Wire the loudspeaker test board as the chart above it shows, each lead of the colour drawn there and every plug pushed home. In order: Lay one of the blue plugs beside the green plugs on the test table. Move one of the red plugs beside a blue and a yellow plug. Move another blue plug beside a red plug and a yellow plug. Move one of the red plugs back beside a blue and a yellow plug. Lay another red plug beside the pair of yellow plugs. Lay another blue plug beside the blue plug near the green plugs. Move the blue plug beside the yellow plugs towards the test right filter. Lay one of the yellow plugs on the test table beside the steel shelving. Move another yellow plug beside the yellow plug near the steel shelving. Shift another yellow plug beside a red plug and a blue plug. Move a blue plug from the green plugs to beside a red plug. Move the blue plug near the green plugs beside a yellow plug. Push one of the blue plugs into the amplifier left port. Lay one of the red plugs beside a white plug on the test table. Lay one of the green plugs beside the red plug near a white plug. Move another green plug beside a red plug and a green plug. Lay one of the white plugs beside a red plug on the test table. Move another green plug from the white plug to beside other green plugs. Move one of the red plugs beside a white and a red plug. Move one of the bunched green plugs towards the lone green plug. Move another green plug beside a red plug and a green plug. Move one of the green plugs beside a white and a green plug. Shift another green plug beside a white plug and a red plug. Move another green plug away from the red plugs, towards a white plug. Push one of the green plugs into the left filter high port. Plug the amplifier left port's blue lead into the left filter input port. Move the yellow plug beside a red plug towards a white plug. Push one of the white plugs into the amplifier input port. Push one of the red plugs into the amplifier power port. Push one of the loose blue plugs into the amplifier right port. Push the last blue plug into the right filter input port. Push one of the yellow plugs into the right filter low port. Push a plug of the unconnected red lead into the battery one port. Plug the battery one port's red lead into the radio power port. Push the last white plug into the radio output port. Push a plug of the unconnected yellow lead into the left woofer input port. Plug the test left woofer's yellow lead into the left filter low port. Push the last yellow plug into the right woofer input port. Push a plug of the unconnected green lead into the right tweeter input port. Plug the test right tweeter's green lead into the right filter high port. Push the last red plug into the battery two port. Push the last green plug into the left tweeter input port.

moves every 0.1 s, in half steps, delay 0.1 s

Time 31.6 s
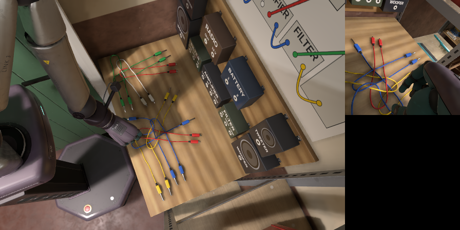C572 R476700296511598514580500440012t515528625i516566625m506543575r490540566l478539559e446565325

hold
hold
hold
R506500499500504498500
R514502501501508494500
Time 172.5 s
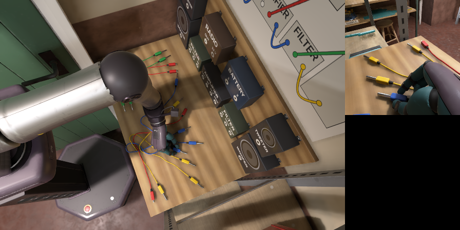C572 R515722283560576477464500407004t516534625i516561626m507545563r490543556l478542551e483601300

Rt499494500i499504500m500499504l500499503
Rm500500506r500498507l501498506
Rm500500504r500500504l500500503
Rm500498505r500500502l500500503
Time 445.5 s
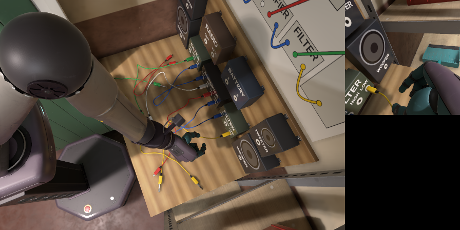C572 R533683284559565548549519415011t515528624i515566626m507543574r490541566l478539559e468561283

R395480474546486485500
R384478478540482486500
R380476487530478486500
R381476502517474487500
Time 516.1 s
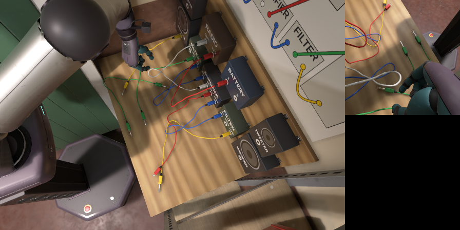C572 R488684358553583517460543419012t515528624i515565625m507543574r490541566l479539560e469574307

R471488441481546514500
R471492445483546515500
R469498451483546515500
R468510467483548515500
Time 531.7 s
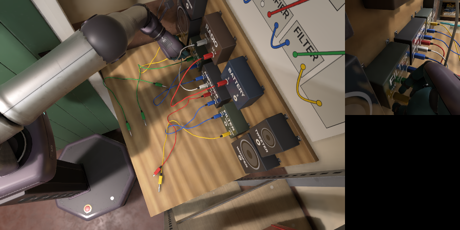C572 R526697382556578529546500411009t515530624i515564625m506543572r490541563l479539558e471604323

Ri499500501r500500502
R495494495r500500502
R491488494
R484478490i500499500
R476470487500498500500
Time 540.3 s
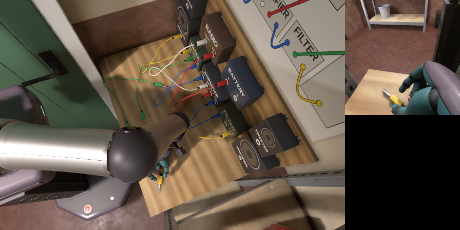C572 R500718256519577439405500470012t515527624i515566626m506543574r490540566l479539560e489606263

R501522496
R498516498
hold
hold
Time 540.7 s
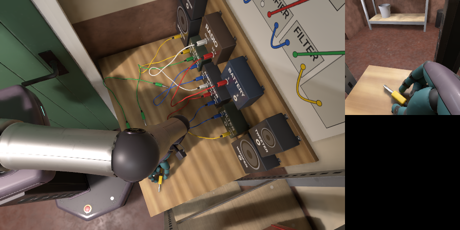C572 R500722255520577439405500469012t515528624i515566626m506543574r490540566l479539560e489609263

Rt499504500i500495500
hold
Rt499505500i500494500
Rt499504500i500492499
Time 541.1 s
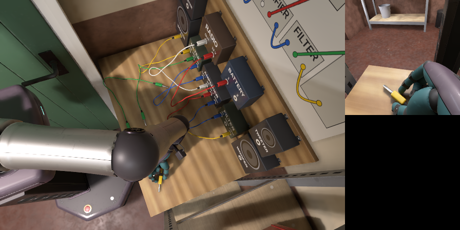C572 R500722255520577439405500469008t516530624i516564626m506543574r490540566l479539560e489609263

Rt499504500i500492499
Rt499504500i500493499
Rt500504499
Rt500512496i502487495m500500497r500500498l500500498
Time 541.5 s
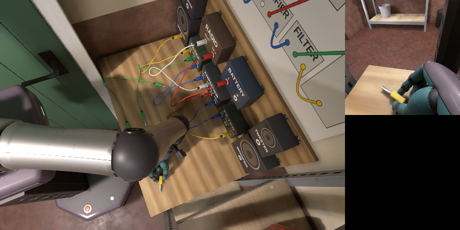C572 R500722255520577439405500469004t516532625i516559626m506543574r490540566l479539560e489609263

Rt501520492i504480491r500500497l501500497
Rt501520492i504479491m500500497
Rt501521492i503479491m500500497r500500497l501501497
R498496500t501520493m500500497r500500497
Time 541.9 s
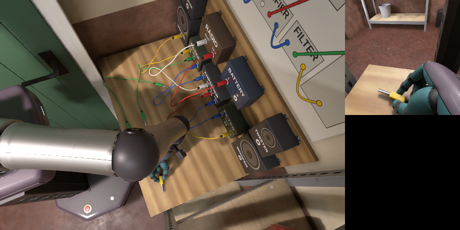C572 R501723255520577439405500469001t516535624i519557625m506543571r490540563l479539557e489610263

R496486499t501519493m500500497l500500498
R495470503t503519493i491482491m500500497r500500497l500500498
R494454507t508518493i491482491m500500497l500500498
R494446509t507509497i491491496m500500497r500501497l500501498
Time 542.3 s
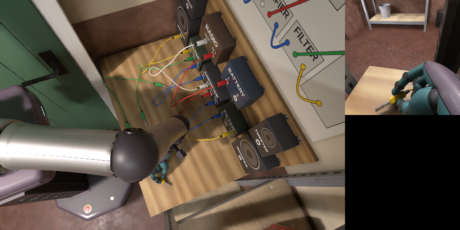C572 R500720255520577439405500469000t509539622i525553625m506544567r490540560l479540554e489608263

R496450509t508505499i495493497m500500497r500501497l500501498
R497466505t507507499i499491497l500501498
Rm500501498r499501498
Rl500501499
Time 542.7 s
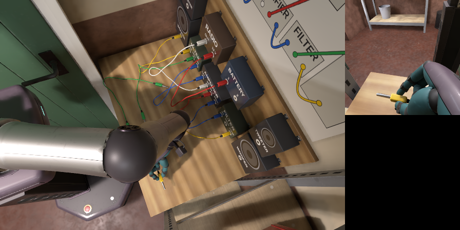C572 R500713257520577439405500469001t512534624i517557626m506544564r490541557l478541552e488602262

hold
R498498500
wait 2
R502498498500496500500
R507498497500490500500
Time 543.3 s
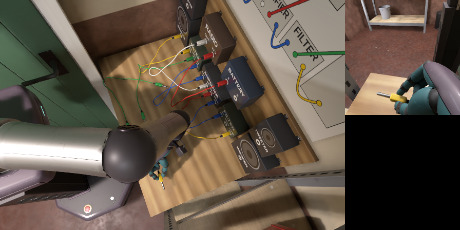C572 R500713257520577439405500469002t512534624i517557626m506545563r490542556l478542551e488601262

R515500495500480500500t502510497r500501500
R524500495500472500500
R532500492502462500500
R539498490502454500500
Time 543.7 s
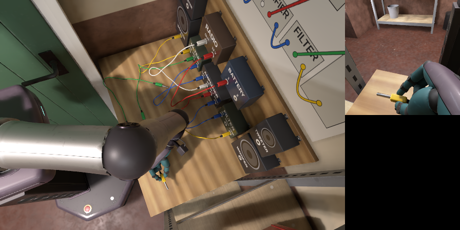C572 R503713256526577441409500460002t511534624i517557626m506545563r490543556l478542551e488601264

R543498490502450500500
R547498491500448500500
R548494494500446500500
R550492496500446502500
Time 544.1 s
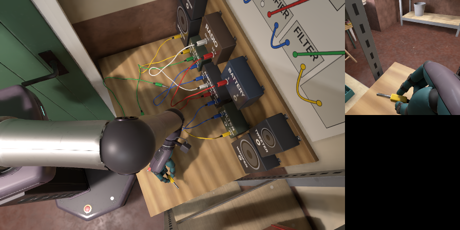C572 R510713255540577451422500437001t511534624i517557626m506545563r490543556l478542551e488598266

R549490500500446502500
R549490500500448502500
R549490500502448500500
R551488500502448500500e493476494
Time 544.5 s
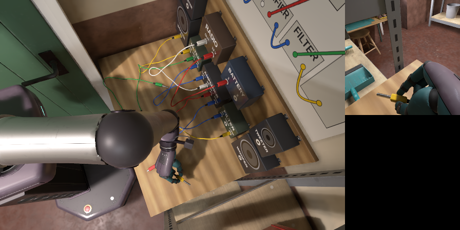C572 R519712256551578464443499418001t511534624i517557626m506545563r490543556l478542551e487595268

R551488500502446500500
R553486503500446500500
R554484505500446500500
R555482509500446502500t502511497i501489496
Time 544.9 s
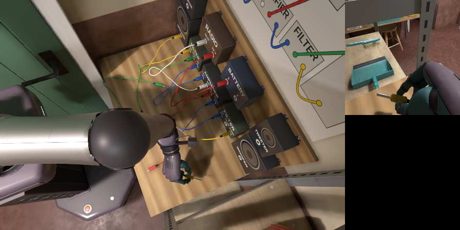C572 R528710256559578480469500405001t511534624i517557626m506545563r490543556l478542551e486591267

R559478510500448502500t502510497i501490496
R561478513502448502500t502512496i501488495
R562476515502448500500t503514496i502486495
R566474516502446500500t504516495i503484494
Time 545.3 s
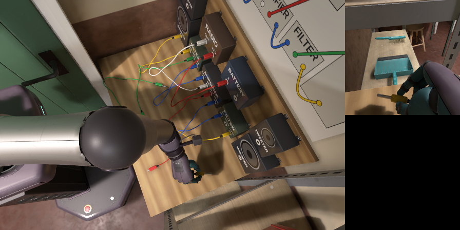C572 R537707259561579498497500400001t509534624i516557625m506545563r490543556l478542551e484587267

R571474521500448500500t505518494i503482493
R577476522500452500500t505520493i503480491
R577480524500462500500t506521493i503480491
R570484525500470500500
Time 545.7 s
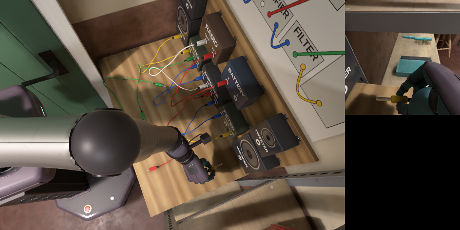C572 R549704263559579515524500403000t508536623i519555625m506545563r490543556l478542551e483583264

R557488522500480500500t508519493
R540492516t509516495i500484493
Rt510509498i500490497m500501499
Rt510508498i500492497
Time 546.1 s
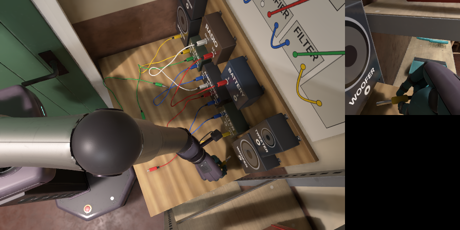C572 R558702266557579521534500406000t506536623i517555625m506545563r490543556l478542551e483584264

R502498500
Rt505509497
Rt503510497
hold
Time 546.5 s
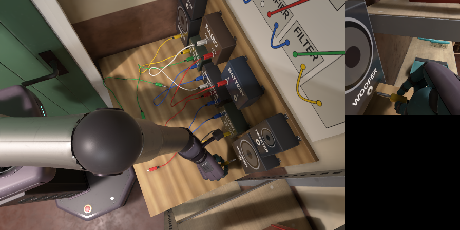C572 R558702267557579521535500406002t512534624i516557626m506546562r490543556l478542551e483584265

hold
R504498501
R510498502500498502500
R517498506499498504500
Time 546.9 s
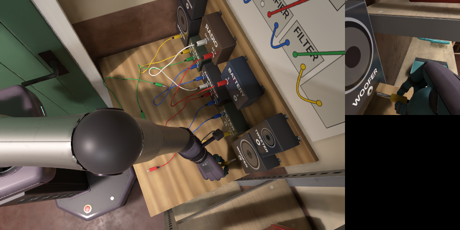C572 R559702267557579521535500406002t512534624i516557626m506546562r490543556l478542551e483584265

R523498507499496504500t502510498m500500501
R523496509
R521498508
R515496505
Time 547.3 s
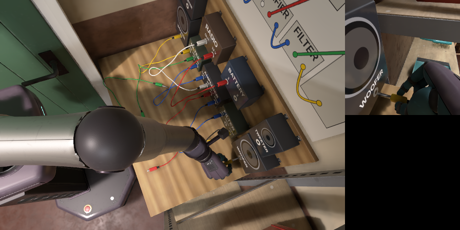C572 R562702268555581522536501407002t511534624i516557626m506545563r490543556l478542551e483585266

R511498504
Rt502511497
hold
hold
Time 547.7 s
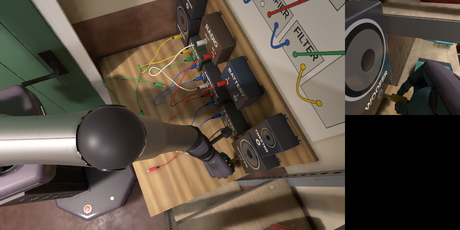C572 R564702269555581522536500407002t511534624i516557626m506546563r490543556l478542551e484585266

hold
R502498500500496498500t502515495i502486495
R504498501501490496500t502518493i503483493
R507500504503484495500t502519493i503482493
R509500506503480495500t503518494
R514500511503484495500t504521492i504478490
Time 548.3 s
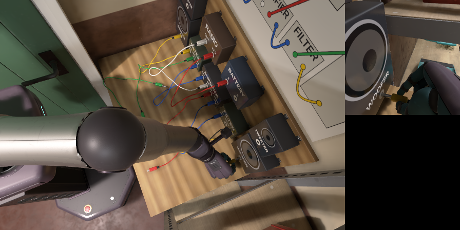C572 R565702269555580524540500408001t510535624i516557626m506546563r490543556l478542551e484586265

R517498516503488496500t505524490i505474488
R520498522t506528488i506471485
R523496525t507531486i506468483
R523498525t509534483i507465480
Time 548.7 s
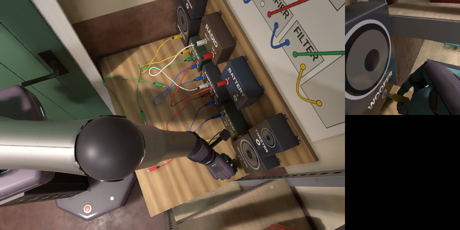C572 R566702269555578529545501411001t508536623i516557626m506546563r490543556l478542551e484587263

R527498526t512536482i508464479
R522498523t511536483
R524500523
hold
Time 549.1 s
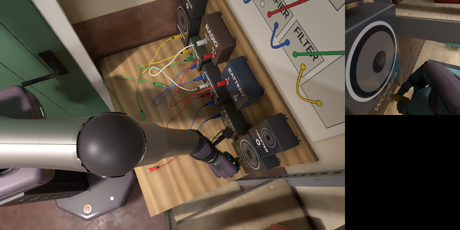C572 R569702271555578529545501411001t509536623i516557626m506546563r490543556l478542551e484587265

hold
hold
hold
R502500509
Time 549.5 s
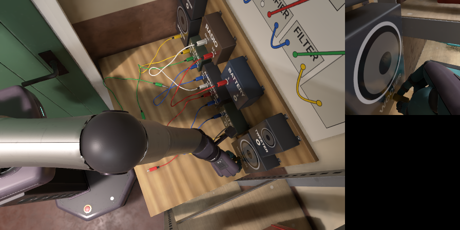C572 R570702271555578529545501411001t509536623i516557626m506546563r490543556l478542551e485588266

R500500502t508528488i506471486
R498500502t503510497i502490496
Rt500499500i500501500
Rt500497500i500503500
Rt500495500i499504500
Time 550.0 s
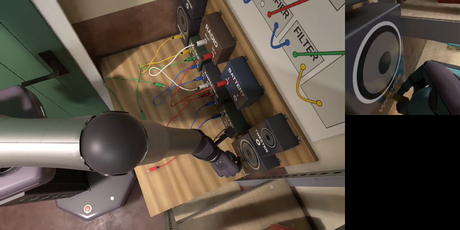C572 R570702271555578529546501411002t509535624i516559626m506546563r490543556l478542551e484588265

Rt503493500i499505499m500499504r500500503l501498502
Rt504495501i499505499m500500505r500499504l500499503
Rt505498500m500499505r500498507l501498506
Rt503500500i500501500m500497505r500499504l500499503
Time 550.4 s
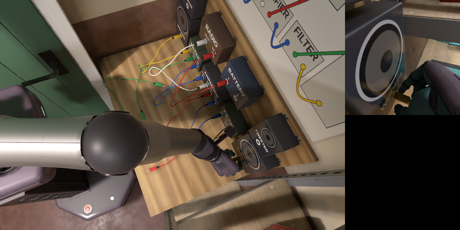C572 R570702272555578530547501412011t511528624i515565625m506545566r490542558l478541553e484588265

R495492495t502501500i500499500m500498505r500501503l501498503
R489486494m500500505r500500502l501499503
R474474488r500500502
R456466485i500499500l500500502
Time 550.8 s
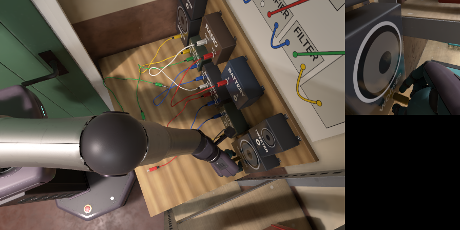C572 R570701271555578530547501412011t514529624i515566625m507543572r490542563l479539557e484587264

R430460482r500499501
R406458481500502500500r500499501e468438469
R382462486
R365466499500504502500r500500501
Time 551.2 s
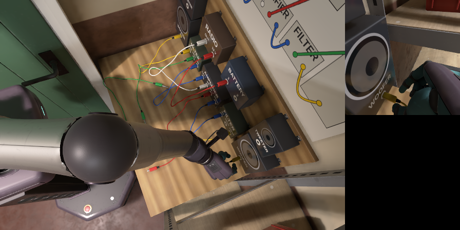C572 R561696269555578529546501411011t515529624i515565625m507544574r490540565l479539559e481579261

R356468513500506502500
R354470527500508502500
R355472539499510504500
R359476550499512504500
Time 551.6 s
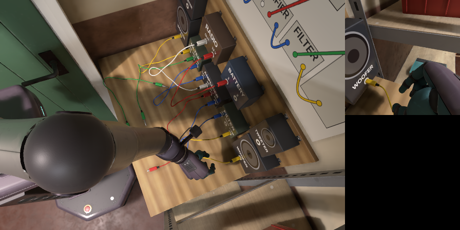C572 R540691269555578528544501410011t515529624i515565625m507544574r490540566l479539559e475570259

R369482569497512504500
R382490586497514504500
R397498605497514504500e506506579
R408504620499514506500e511518586
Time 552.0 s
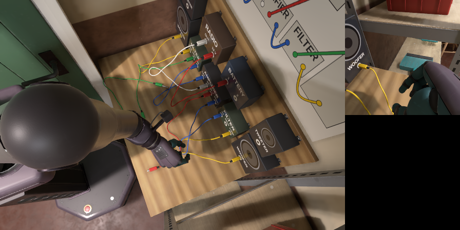C572 R519688279556580524538501407011t515529624i515565625m507544574r490540566l479539559e472565267

R414508629499516506500e512528592
R419510634499516506500e510534600
R423516637499516506500e511542604
R428522638499514506500e509552606
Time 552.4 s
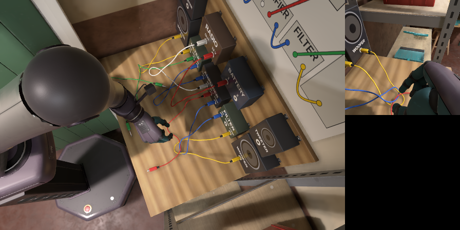C572 R506688297556581518530501405011t515529624i515565625m507544574r490540566l479539559e474568281

R434530640499514506500e508564608
R441538639499514504500e504574607
R447546638499514504500
R452552635499512504500
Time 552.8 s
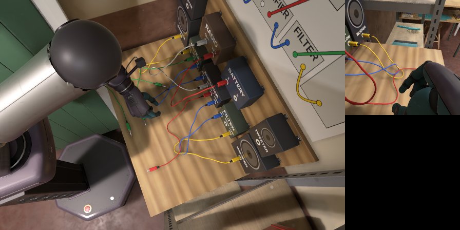C572 R496693319555583513522501403011t515529624i515565625m507544574r490540566l479539559e475576297

R457556630499510504500
R461558621499508504500
R466556607
R472550588
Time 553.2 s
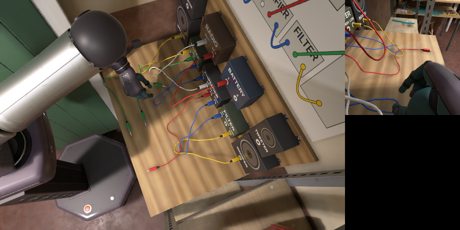C572 R489701340554584509516500401011t515529624i515565625m507544574r490540566l479539559e473590313

R480540565
R486528546
R493518525
R496508511
